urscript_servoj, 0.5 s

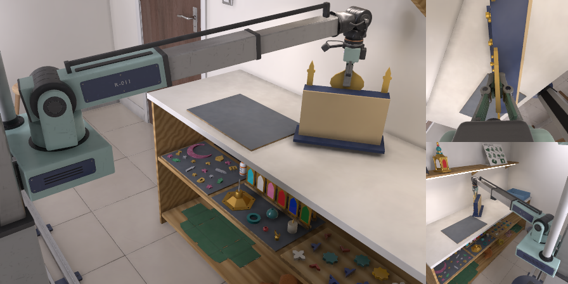R joints 12 96 274 275 0 -96 41, 1034 -213 243, 1 0 -100, -80 -60 0, 6. Torso joints 692. Base. Camera -218 -1088 801, 52 70 -49, 81 -59 1
servoj([0.2132, 1.6800, 0.274, 0.275, -0.0008, -1.6705, 0.7081])
rq_move(240)
set_torso([0.692])
set_base([0.000, 0.000, 0.0000])

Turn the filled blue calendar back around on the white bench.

servoj([0.2184, 1.6857, 0.278, 0.279, -0.0136, -1.6921, 0.8687])
rq_move(255)
